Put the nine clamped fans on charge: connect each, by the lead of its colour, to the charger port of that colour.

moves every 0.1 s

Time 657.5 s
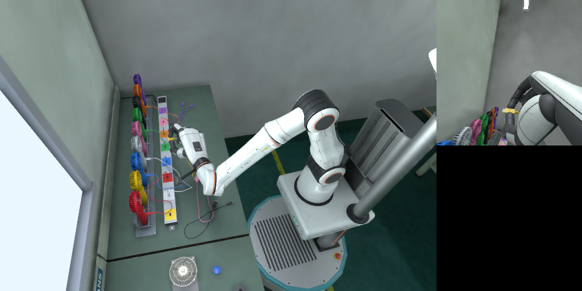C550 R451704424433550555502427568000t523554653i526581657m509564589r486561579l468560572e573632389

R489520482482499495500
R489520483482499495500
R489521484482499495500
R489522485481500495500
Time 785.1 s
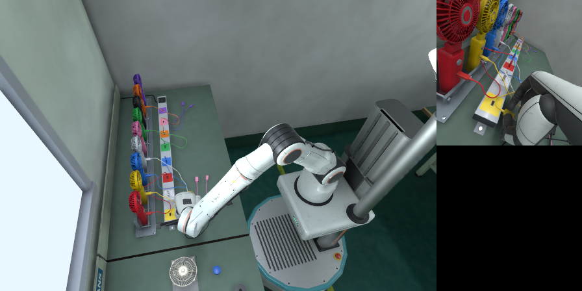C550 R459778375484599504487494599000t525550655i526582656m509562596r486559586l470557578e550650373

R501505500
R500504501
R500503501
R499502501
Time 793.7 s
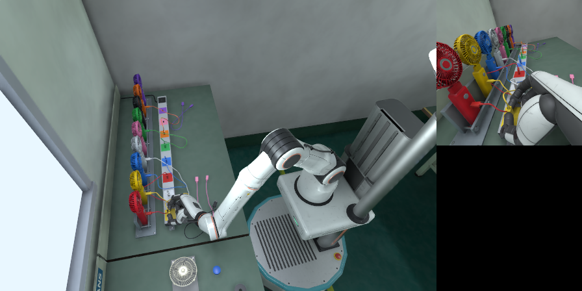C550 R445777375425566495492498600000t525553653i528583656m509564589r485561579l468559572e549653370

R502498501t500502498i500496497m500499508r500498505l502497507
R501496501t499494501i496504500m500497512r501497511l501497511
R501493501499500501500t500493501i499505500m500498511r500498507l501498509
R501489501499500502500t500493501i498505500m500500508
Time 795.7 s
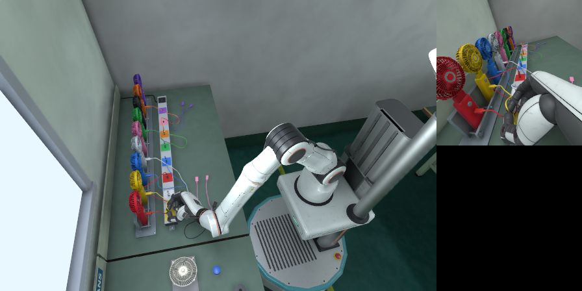C550 R445771375423563493491500600000t524554655i526576658m509562605r486557594l470556585e552649372

R501500501t501508496i501492495m500500498r500500498l500500498
R501502501t502515492i503485491m500499495r500500496l500500496
R501502501t503522488i505479487r500500496l501500496
R501503500t503522488i505479487m500500495r500500496l501501496
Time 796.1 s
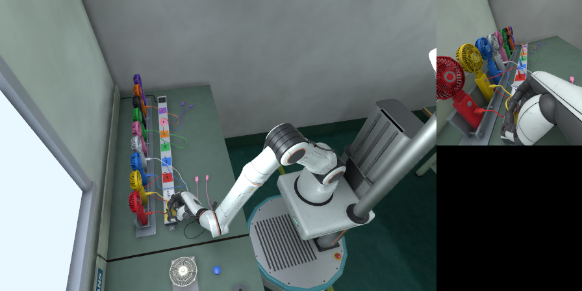C550 R445771376422563493491500600000t525557653i527574656m509561601r486557590l470556581e552649372

R501504500t503522488i505479487m500500495r500500496l501501496
R502505501r500501496
R502506501m500500496r500501496l500501497
R502507501m500500496r500501496l500501497
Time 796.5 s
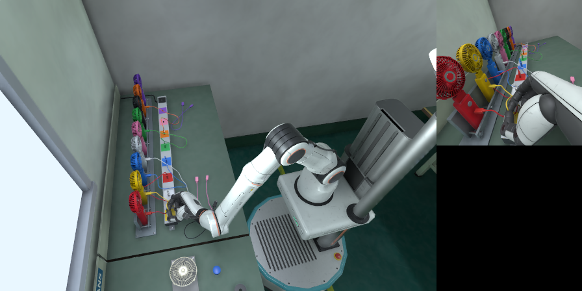C550 R445771376422563493491500600000t526557653i527573656m510561595r486558585l470557577e552649372

R502508501500500500500
R502509501m500501496r499501497l500501497
R502510501
R502511500m500501497r499502498l500501498
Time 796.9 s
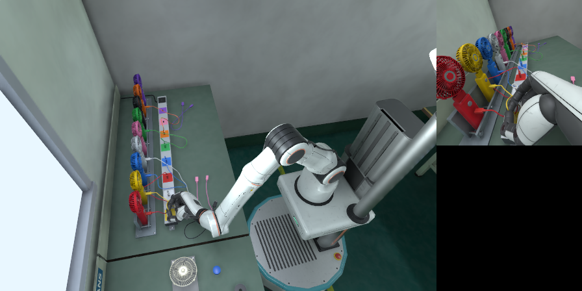C550 R444772376422562493491500600000t526557653i527573655m510563590r486559581l469559573e552650372

Rm500502498
hold
Rr500502499
hold
R503510501t502520490i504480488
R503508501t501513493i503488492m499500503r500499502l501499502
R503505501t499499499i500503498m499498509r500496505l501497508
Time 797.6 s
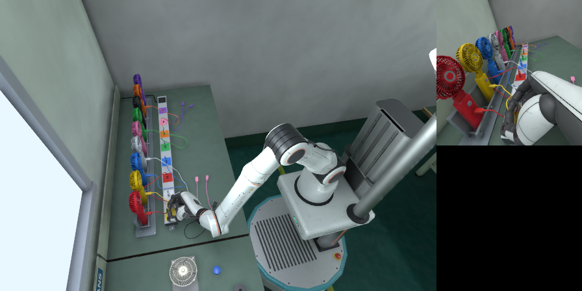C550 R445772376422563493491500600000t526557652i527574655m509564590r486560581l469558574e552649372

Rt498489502i498514501m500496512r500497512l501498506
R502504500t499487503i498515502m500499511r500498510l501498509
R503503501t499487503i498515503m500500507
R504502501t500495501i498512504r500500503l501499504
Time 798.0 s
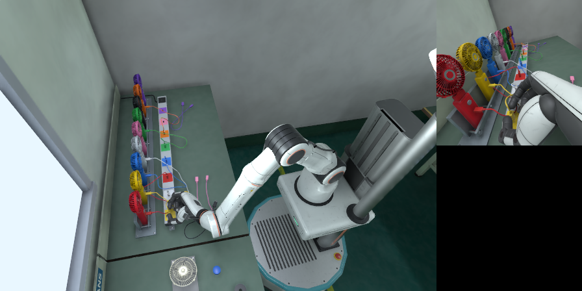C550 R445772375423563493491500600010t524543655i525588655m509562603r486557592l470556584e552650372

R506501502i498510504m500500503r500500502l500500502
R508496501t500502500i500500501l500500501
R512492502i500496500
R515490502i500495499
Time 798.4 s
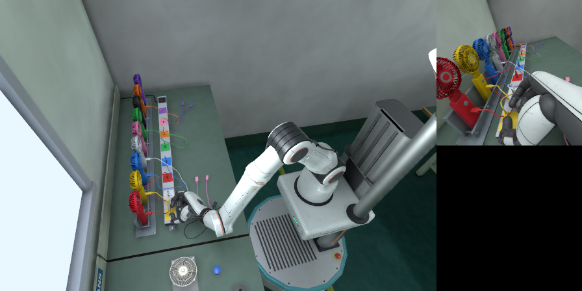C550 R449771376422563493491500600011t524545655i525591657m509562606r486557594l470555585e554648372

R519486502i500497499
R523484502
R527482503
R527482503
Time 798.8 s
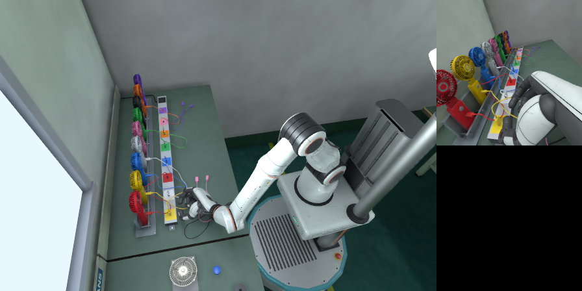C550 R460763377422563493491500600009t524545655i525589657m509562606r486557594l470555585e562641374

R517488502
hold
hold
hold
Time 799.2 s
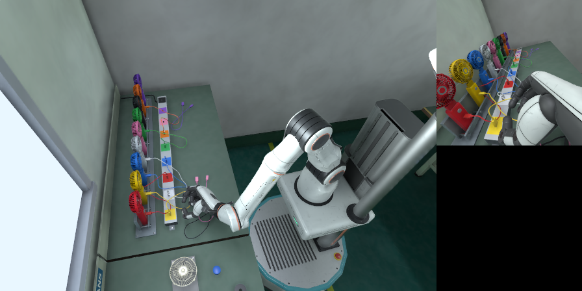C550 R462762377422563493491500600009t524545655i525589657m509562606r486557594l470555585e566638375

hold
R501493505t500500499i500498499
R500486510t501504498i501495498m500500497r500500498l501500498
R498482516t500500499i500498499m499500500r500500499l501500500
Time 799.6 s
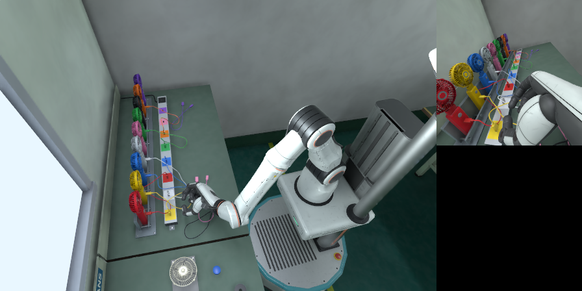C550 R462758380422563493491500600006t525547654i525586655m509561604r486557593l470555584e568637377

R496482521t501504498i501495498m500500497r500500497l500500498
R493485524t500499501i500501501m500500502r500500501l500500501
R490488526
R488494527
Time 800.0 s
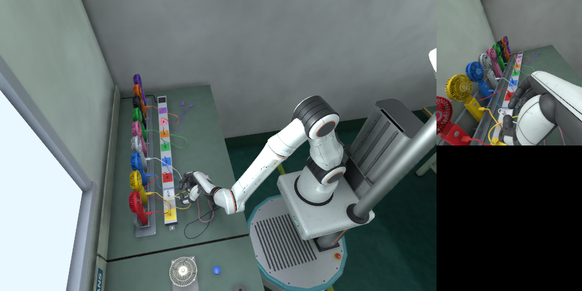C550 R458752390423563493491500600006t525547654i525587656m509561605r486557593l470555584e572633384

R486499527
R485505524
R485509520
R487511514
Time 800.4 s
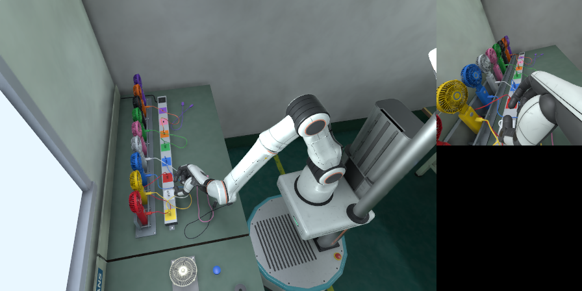C550 R452754399423563493491500600007t525546654i525587656m509561605r486557594l470555585e567635387

R490511509
R495507505
hold
hold
hold
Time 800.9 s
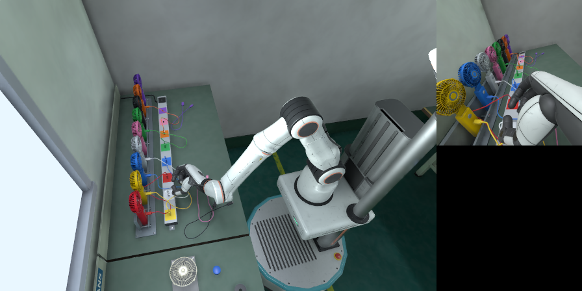C550 R449758402422563493491500600007t525546654i525587656m509561605r486557594l470555585e563637387

R497511498t499497500i499503500
R492523497t499496500i499504500
R490528498
R491526498t500498500
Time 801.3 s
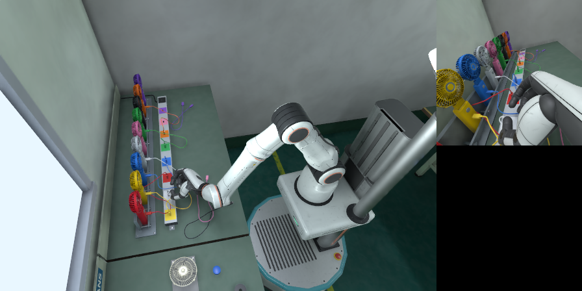C550 R446766401422563493491500600012t524543654i525591656m509561606r486557594l470555585e555643385

R491517499
R490508499
R492502500
R495500500
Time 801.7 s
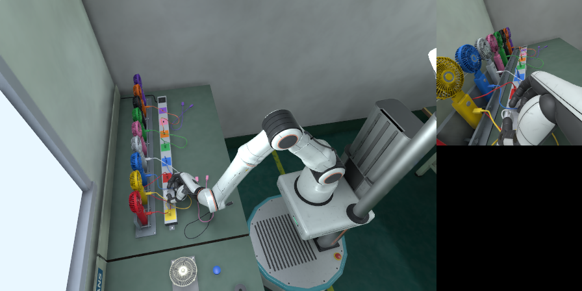C550 R441771400422563493491500600013t524542654i524591656m509561606r486557594l470555585e550647384

R498499500
hold
hold
Rt500504500i500497500
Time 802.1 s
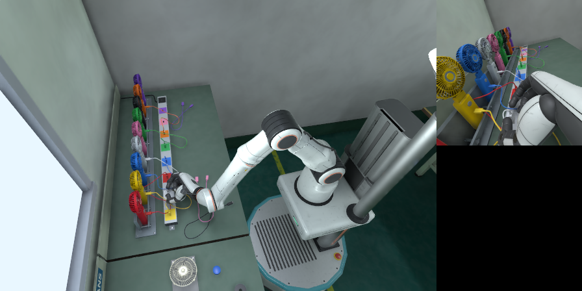C550 R440771400422563493491500600013t524542654i524591656m509561606r486557594l470555585e550647384

Rt500506500i500495500
hold
Ri501495500
Ri501495500
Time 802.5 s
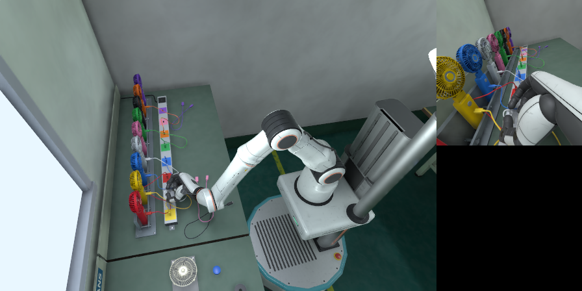C550 R440771400422563493491500600005t524548654i525586657m509561606r486557594l470555585e550647384

Rt500502500i500495500
Rt500503500i500495500
Rt500503500i500495500
Rt501504500i501495500
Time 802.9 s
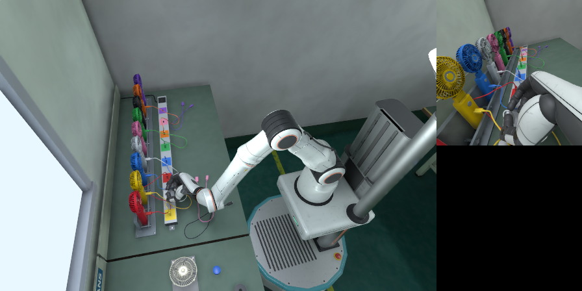C550 R440771400422563493491500600000t524550655i526580657m509561605r486557594l470555585e550647384

Rt501504500i501494500
Rt500504500i501494500
Rt501504498i501495497m500501499l500500499
Rt502514493i503486492m500500496r500501496l500501497
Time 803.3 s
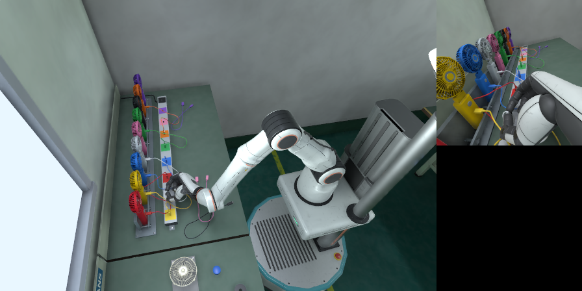C550 R441771400422563493491500600000t524551656i526577658m509561605r486557594l470555585e550647384

Rt503523487i504479485m500499495r500500496l501501496
Rt503526486i504477484m500500495r500500496l501501496
R500500502i503478485m500500495r500500496l501501496
R501502502t504525486m500500495r500500496
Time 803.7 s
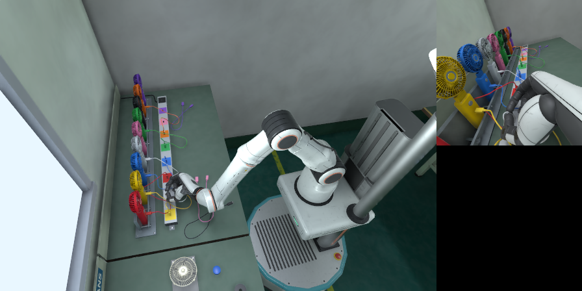C550 R440771399422563493491500600000t523552655i527575657m509562598r486557588l470557579e550647384

R501504502m500500496r500501496l501501497
R501505502m500500496r500501496l500501497
R502506503m500500496r499501496l500501497
R502508503m500500496r499501496l500501497
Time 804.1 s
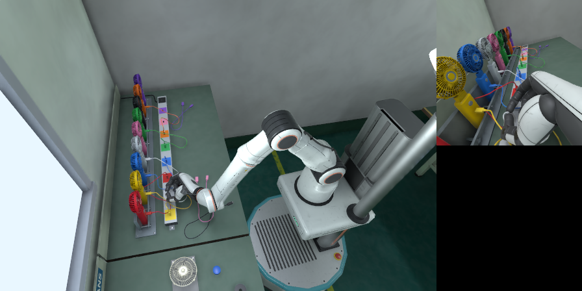C550 R440771399422562492491501600000t523552655i526575657m509561593r486558583l469558575e549648384

R502509503
R501509502m500502498r500502497l500501498
R502509501
R503510501t503522488i504482489m500502498r500502498
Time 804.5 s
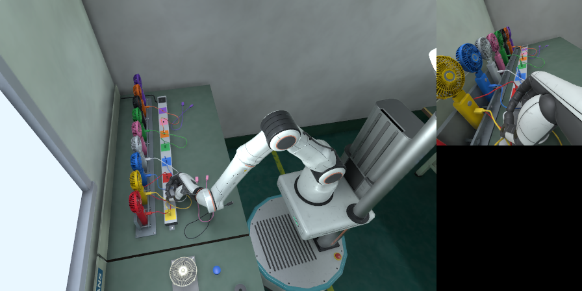C550 R440772400422562493491500600000t525555653i527573654m509563590r486560580l469560573e549648384

hold
hold
R503507500t502520490i503485491m500500501r499500501
R503504500t501508495i501497497m500501505r499500504l500500503
Rt499495500i498511502m499498512r500497512l502496507
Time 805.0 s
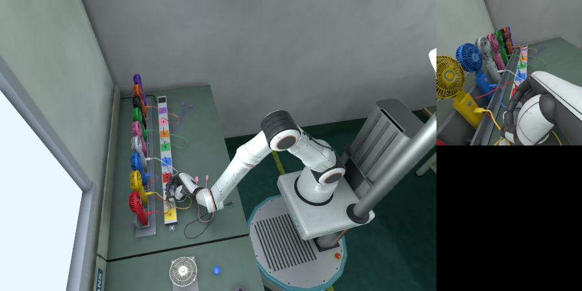C550 R440772400422563493491500600000t525555653i527573654m509564590r485560581l469560573e549648384

Rt499490502i497515503m500498509r500499508l501496510
R503502501t499488503i497516504m500499506r500499505
R504502501t499489502i497514504m500500503r500500503l500499505
R506500500t499491501i499507502m500500503r500500503
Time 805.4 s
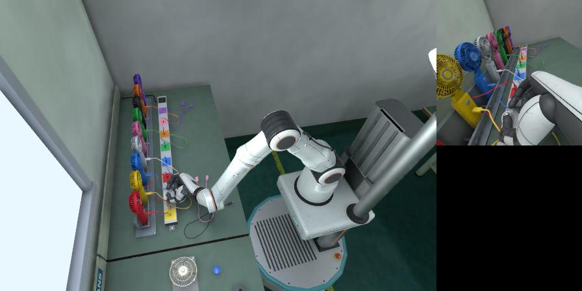C550 R441773400423563493491500600010t525545655i524590657m509562600r486558590l469555583e549648384

R508496500t499495501i500499500m500500503r500500503
R512492501m500500503r500499502
R515490502t500502500m500500503
R519486502t500504499i500498499r500499501
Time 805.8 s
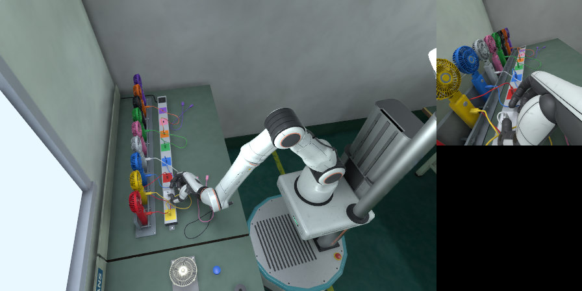C550 R446770400422563493491500600015t524540656i525590657m509562604r486557593l469555585e553645385

R524484502t500504499
R527481502
R527482502
R517489501t500501500
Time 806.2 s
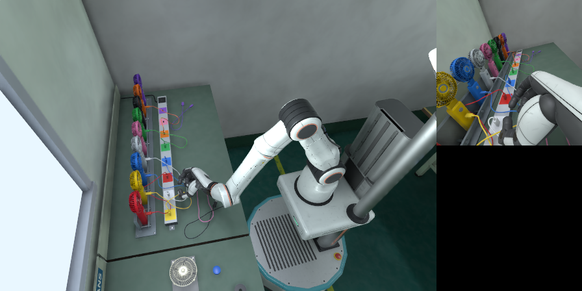C550 R457762401422563493491500600010t524544655i525589656m509562605r486557594l469555585e563637386

hold
hold
hold
R506487502
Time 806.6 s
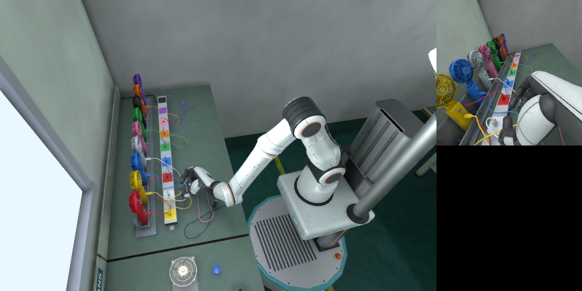C550 R458762401422563493491500600009t524545655i525589656m509562605r486557594l469555585e565637387

R513474503
R522465507
R527463510
R527469511
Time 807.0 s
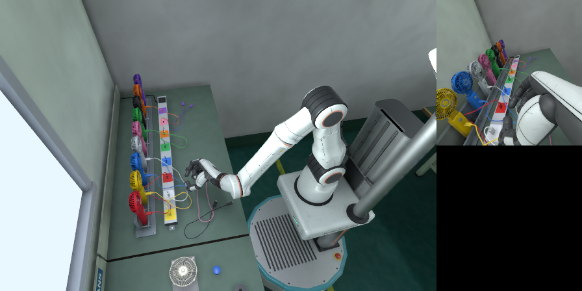C550 R465750403422563493491500600009t524545655i525589656m509562605r486557594l469555585e581629391

R522480510
R512491506
R504498502
hold
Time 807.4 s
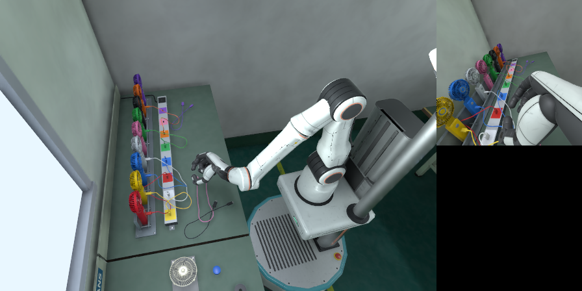C550 R472743407422563493491500600009t524545655i525589656m509562605r486557594l469555585e591626394

hold
hold
hold
B500498500
B499492500
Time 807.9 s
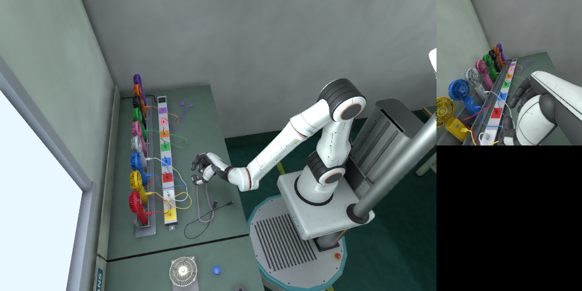C550 R472743407422563493491500600009t524545655i525589656m509562605r486557594l469555585e591626394

B497484500
B496475500
B495467500
B494460500
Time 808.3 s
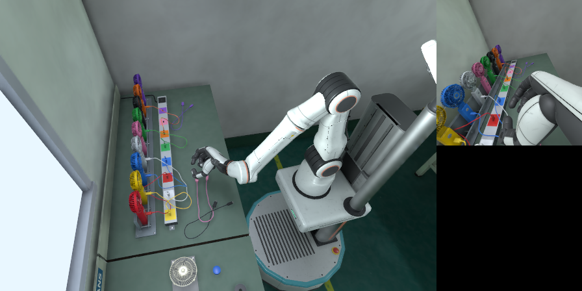C550 R471743417422563493491500600009t524545655i525589656m509562605r486557594l469555585e590626404

R500499502 B493454500
B492447500
B491442500
B491439500
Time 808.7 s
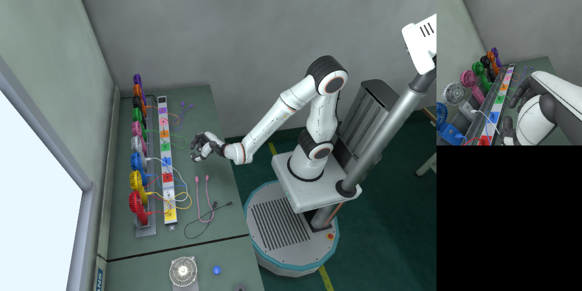C550 R469743437422563493491500600009t524545655i525589656m509562605r486557594l469555585e587626427

B490435500
B490432500
B489432500
B489433500
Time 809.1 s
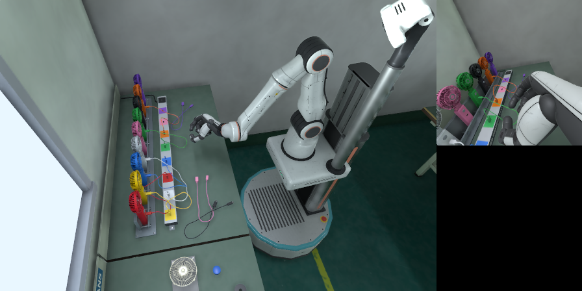C550 R465743470422563493491500600009t524545655i525589656m509562605r486557594l469555585e584626457

B490433500
B491435500
B491439500
B491443500
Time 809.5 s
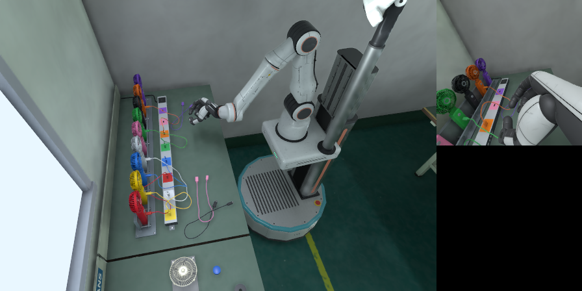C550 R462743499422563493491500600009t524545655i525589656m509562605r486557594l469555585e581626486

B491448500
B493454500
B494461500
B495468500
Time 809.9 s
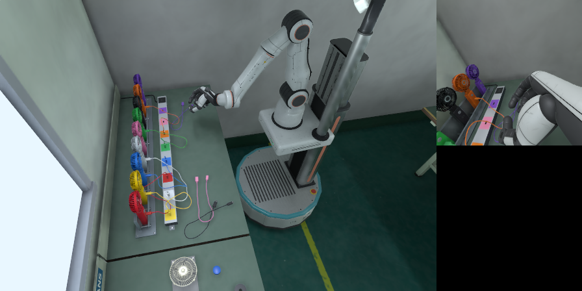C550 R460743520422563493491500600009t524545655i525589656m509562605r486557594l469555585e579626507

B496476500
B498484500
B499492500
hold
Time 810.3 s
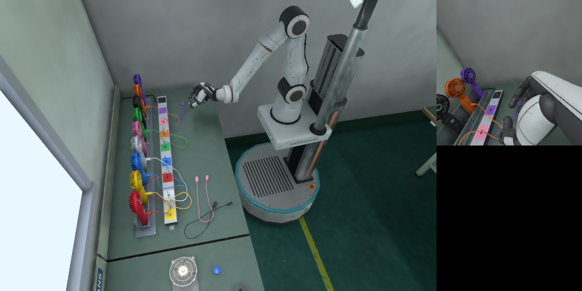C550 R459743528422563493491500600009t524545655i525589656m509562605r486557594l469555585e578626515

hold
hold
hold
R499495501503498501500i500499500
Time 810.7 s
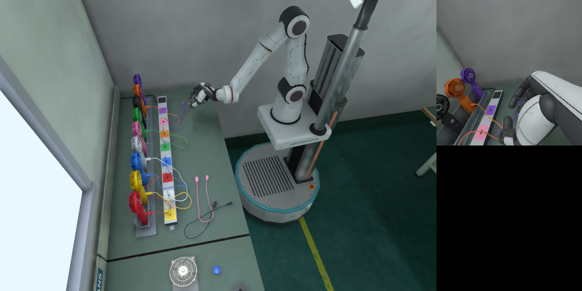C550 R459743527422563493491500600009t524545655i525589656m509562605r486557594l469555585e578626515

R498491502507495502500t500501499
R494491504510493502500t501506498i501494498m500500497r500500497l501501498
R489493505513491501500t500501500i500499500m499500500r501500500l501501500
R486495506515490501500t501506498i501494497m500500498r500500498l501501498
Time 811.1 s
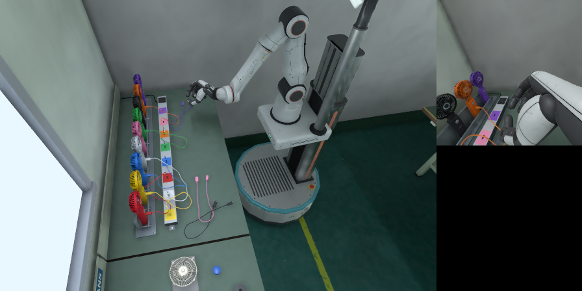C550 R456739529422562494481485597004t525548653i525585655m509562603r486557592l470556583e577627515

R486495506515489502500t500498501i500501501m500500502r500500502l500500501
R487497507515489502500t500502500i500497500m500501500r499500500l500500499
R488498508515489502500t499497502i499502502m500500502r500500502l500499501
R489499508515488502500l500500501
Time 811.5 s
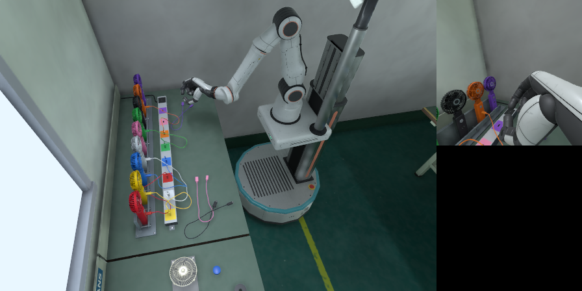C550 R450738532422562495465463586003t525549654i525585656m509562604r486557593l470556584e571628516

R490500508514488503500
R492501508514488503500t500499500i500501500
R494501508514487503500
R496501508513487503500
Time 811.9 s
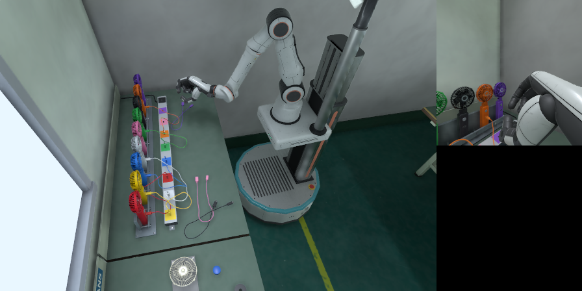C550 R446738535421561493452445568006t524547655i525586657m509562605r486557594l470556585e564630519

R499502508512486503500
R502502507512485503500
R506503507511485503500
R511503506510485503500
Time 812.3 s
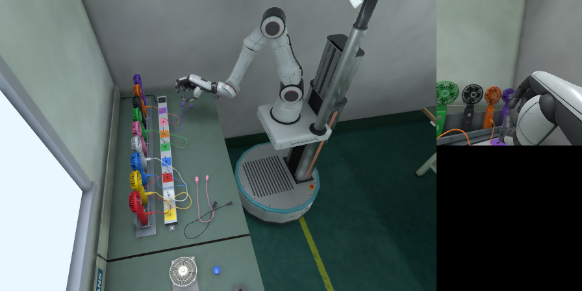C550 R446740537421559487442432544006t524547655i525586657m509562605r486557594l470556585e559633527

R515504506509484503500
R518504505508483503500
R519504504507483503500
R514503504507483503500
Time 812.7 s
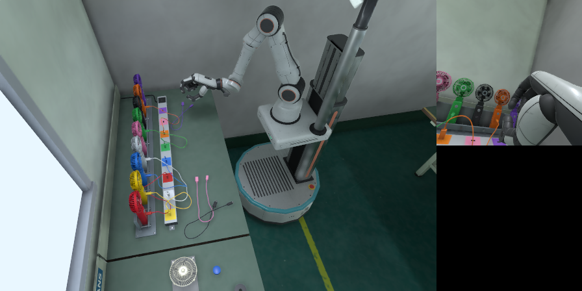C550 R453741539423558475437425519006t524547655i525586657m509562605r486557594l470556585e558635537

R507503505507483504500
R502503505507482504500
R500503505507483504500
R499502505507483505500
